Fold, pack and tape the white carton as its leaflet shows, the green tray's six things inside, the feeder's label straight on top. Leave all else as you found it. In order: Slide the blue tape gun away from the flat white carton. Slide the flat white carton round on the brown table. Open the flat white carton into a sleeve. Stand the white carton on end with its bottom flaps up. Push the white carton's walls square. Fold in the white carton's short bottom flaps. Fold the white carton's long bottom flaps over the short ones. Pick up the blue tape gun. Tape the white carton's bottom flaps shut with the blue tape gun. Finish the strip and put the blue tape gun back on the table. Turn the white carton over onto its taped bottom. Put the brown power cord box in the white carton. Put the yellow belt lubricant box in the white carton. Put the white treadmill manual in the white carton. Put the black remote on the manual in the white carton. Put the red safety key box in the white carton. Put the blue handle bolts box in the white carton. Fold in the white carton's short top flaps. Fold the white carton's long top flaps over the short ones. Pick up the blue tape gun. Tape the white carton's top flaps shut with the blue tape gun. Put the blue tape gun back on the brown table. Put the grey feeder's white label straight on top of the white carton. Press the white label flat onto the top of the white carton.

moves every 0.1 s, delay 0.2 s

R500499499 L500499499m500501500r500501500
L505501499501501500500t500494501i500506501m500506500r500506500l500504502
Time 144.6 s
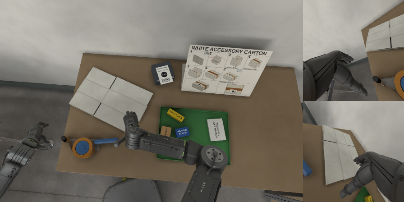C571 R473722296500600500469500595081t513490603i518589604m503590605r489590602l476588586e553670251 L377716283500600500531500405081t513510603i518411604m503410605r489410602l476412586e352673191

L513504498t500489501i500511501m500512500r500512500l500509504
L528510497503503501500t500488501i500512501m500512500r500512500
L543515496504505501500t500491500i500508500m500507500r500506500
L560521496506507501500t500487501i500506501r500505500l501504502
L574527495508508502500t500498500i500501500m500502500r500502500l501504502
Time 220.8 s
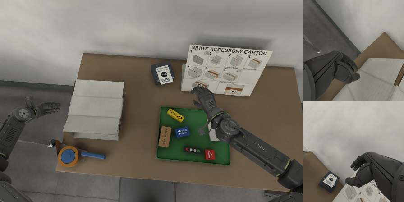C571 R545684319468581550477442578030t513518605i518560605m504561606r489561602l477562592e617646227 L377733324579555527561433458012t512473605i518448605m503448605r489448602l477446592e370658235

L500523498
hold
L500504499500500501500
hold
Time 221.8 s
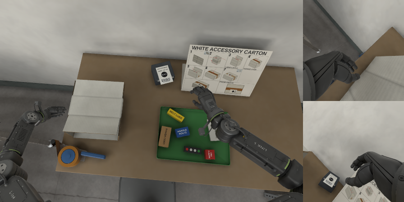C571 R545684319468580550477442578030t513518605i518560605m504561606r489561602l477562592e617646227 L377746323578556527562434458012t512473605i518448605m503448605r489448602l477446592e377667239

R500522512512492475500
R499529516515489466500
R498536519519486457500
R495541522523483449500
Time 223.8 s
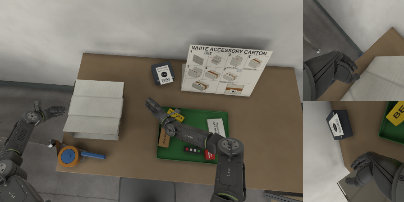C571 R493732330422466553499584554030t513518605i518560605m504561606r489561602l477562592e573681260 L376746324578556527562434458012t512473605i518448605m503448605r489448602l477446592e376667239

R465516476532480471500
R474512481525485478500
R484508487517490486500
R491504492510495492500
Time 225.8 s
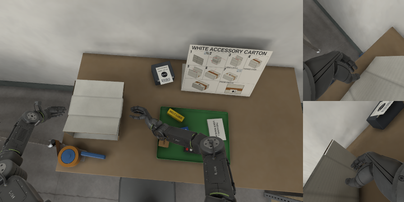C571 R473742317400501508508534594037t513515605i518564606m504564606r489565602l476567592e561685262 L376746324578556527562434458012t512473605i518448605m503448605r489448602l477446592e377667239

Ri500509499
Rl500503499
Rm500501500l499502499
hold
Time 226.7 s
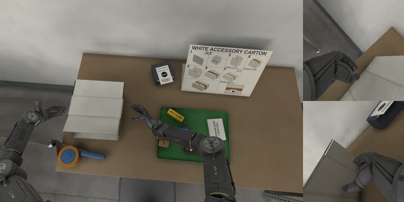C571 R472742317400501508508534594070t513498604i518581605m504581605r489581602l476582589e560685262 L377746324578556527562434458012t512473605i518448605m503448605r489448602l477446592e377667239

R484499500 L518499498
R483499500 L519499498
R482499500499500500500 L520498498e497494501
R483500500 L520498498
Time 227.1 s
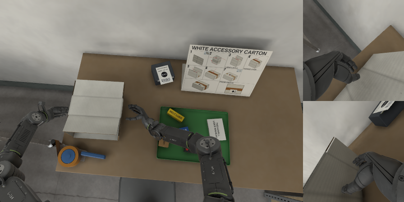C571 R468741318400501508508534594070t513498604i518581605m504581605r489581602l476581589e557686262 L382746323578556527562434458012t512473605i518448605m503448605r489448602l477446592e376666238

R484499500 L518498498
R487499499 L515498498
R491499499
R495499499
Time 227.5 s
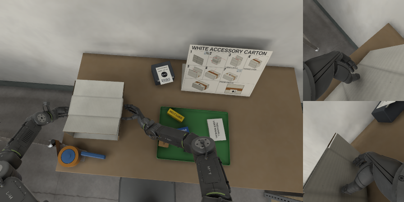C571 R462742318400501508508535593071t513497604i518581605m504581605r489581602l476581589e552687262 L387746323578556528562434458011t513472605i518448605m503448605r489448602l477446592e374664238

Rt500503501 L506501499t498506501
L505501499t497508502
Rt500504501 Lt497509502
Rt501506501 Lt496510502
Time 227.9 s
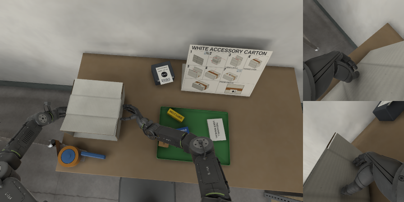C571 R461741318400501508507535593073t512495604i518581605m504581605r489581602l476581589e551687262 L388745323578556528562434458006t515467603i518448605m503448605r489448602l477446592e374664238

Lt495512502
R498499499t501507501 L505501499t495513503
R497499500t501508501 L506501499t494514503
Lt494514503
Lt494516503
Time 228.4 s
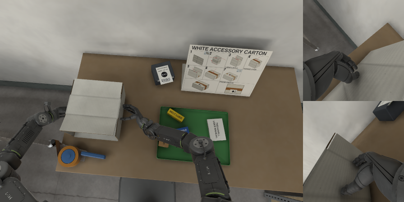C571 R461741318400501508507535593073t513495604i518581605m504581605r489581602l476581589e551687262 L388745323578556528562434458007t515468603i518448605m503448605r489448602l477446592e374664238

Rt500508502 Lt494517503
Rt500509502m499499501 Lt494518503
Lt493519503
Rt500510501 Lt493520503
Lt493521503
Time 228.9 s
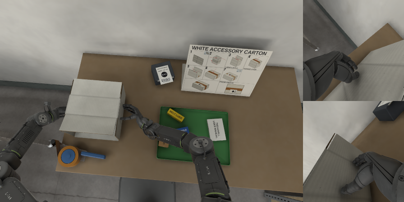C571 R461741318400501508507535593073t513496604i518581605m504581605r489581602l476581589e551687262 L388745323578556528562434458007t514468603i518448605m503448605r489448602l477446592e374664237

Rt500506501i500498500 Lt494522503
R497498497499501500500t500509501i500495501m500497500 L507500499t494522502
R499494495497502500500t500514501i500493501m500495500 L510496500500502500500t494523502
R502488492493504501500t500513501 L513489502500504500500t495523502
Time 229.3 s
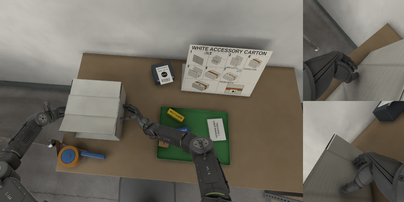C571 R461741318400501508508535593072t513497605i518581605m504582605r489581602l476581589e551687262 L388745323578556528562434458008t513469603i518448605m503448605r489448602l477446592e374664237

R506479487488506502500t500510501i500498500m500495500 L517480504500507500500t498523502
R509471483484508503500t501505501i500501500 L519472505500509500500t500523503
R511465479481509504500t501502500i500503500m500496501 L521468506500511500500t501523503
R513465477479510504500t501500500i500503500m500497501 L523468507500512500500t503522502
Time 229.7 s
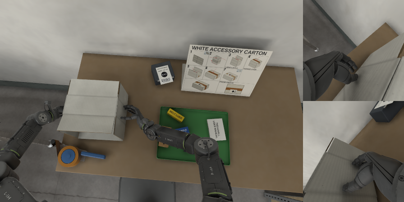C571 R463739317401502512512540591063t511502605i518574606m504583605r489581602l476581589e556688261 L390743324579556526561434457010t508471603i518448605m503448605r489448602l477446592e373662237

R513469476478510505500t501499500i500503500 L523470507500512499500t504520502
R513473476478510506500t501498500 L523474508500512499500t505519501
R513476477479510507500i500502500m500498501 L524477507500512499500t505516501
R513478477479510507500t502498500 L524479507500512500500
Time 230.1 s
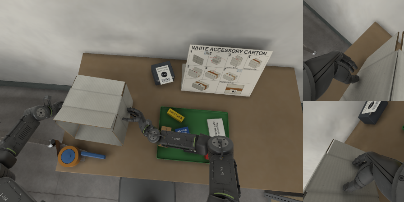C571 R468729311403502523520559578064t511503605i518577606m503582604r489581602l476581589e568682262 L395733325581556516556434450016t509477605i518448605m503448605r489448602l477446592e372659238

R514481477479510508500 L525482507500512500500t503511500
R514483478479511509500 L524484507500512500500t501509500
R514486478479511509500t501502500i500499500m500498500 L524486507500512500500t501506500
R514488478480511510500t501504500i500498500m500497500 L523488507500512500500t500503501
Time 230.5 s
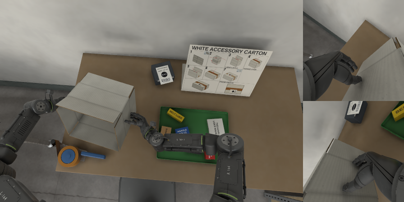C571 R473723305406502534524577560066t512502605i518579606m503581605r489581602l476581589e575676263 L401726328583556506549434443021t514482606i518448605m503448605r489448602l477446592e373657241

R514491478480511510500t501505500i500497500 L524489508500512500500t499500501
R515493478480511511500t501494499i500502499m500501500 L523491507501512500500t499498500
R515495478480511511500 L523493507501512500500t499496500
R514497479481511511500t500493499 L524496506500512500500t499494499
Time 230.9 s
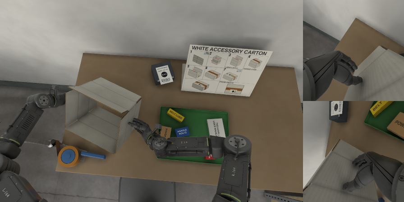C571 R477719298411502545521590538061t513505605i518577606m503579605r489581602l476581589e580675261 L408723330583556495541433438022t514483606i518448605m503448605r489448602l477446592e376658245

R511499481481511512500 L527498505500511500500t499492499
R508502482482511513500 L530499504500511500500
R506504483482512513500 L531501502500511500500
R506507483483512514500 L532503502500512500500t500498499
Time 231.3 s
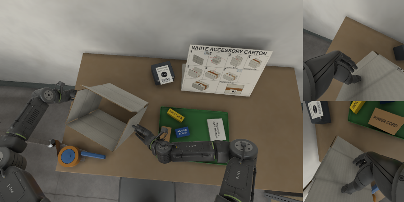C571 R482718292417503556512598513070t513498604i518580605m503580605r489581602l476581589e585676256 L416721332581556483532433432015t512476605i518448605m503448605r489448602l477446592e380660251

R506508484483512514500 L532505501500512500500
R505510485484511515500t499501500 L533508501500512500500
R505512486484511515500 L533510500500511500500
R505515485485510514500t499503501 L531513501501510500500t500503501
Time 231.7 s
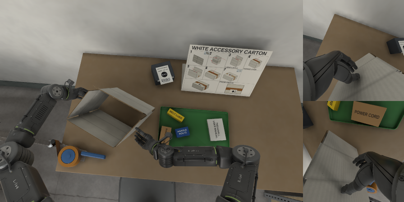C571 R484720288424502565499600496071t513497604i518580605m503581605r489581602l476581589e587679252 L424722333579555474524433429011t513472604i518448605m503448605r489448602l477446592e384661255

R506518486487509512500 L525517502501509500500t500504501
R506520487490507510500 L518519502500507500500t500504501
R504519491493505507500t500500501 L511518501500505500500t500501500
R502515495t500499500 L507514499
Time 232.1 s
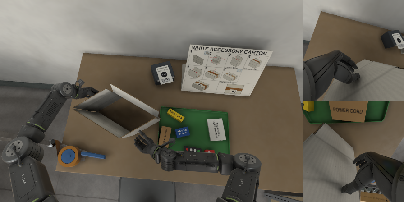C571 R485724284432502573482596480069t513498605i518580605m503581605r489581602l476581589e589683245 L434726333576555465515434427012t513472604i518448605m503448605r489448602l477446592e390664259

L504508499
hold
L501501499
hold
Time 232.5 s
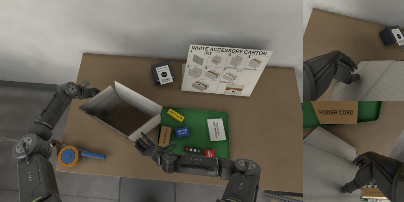C571 R486729282435503576476594476070t512498605i518580605m503581605r489581602l476581589e589686241 L437731333574555462512433426013t513473604i518448605m503448605r489448602l477446592e395667262

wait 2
R502500497 L498499501
R505499493 L496498504
R511495487 L490494511
R516488480 L485487517
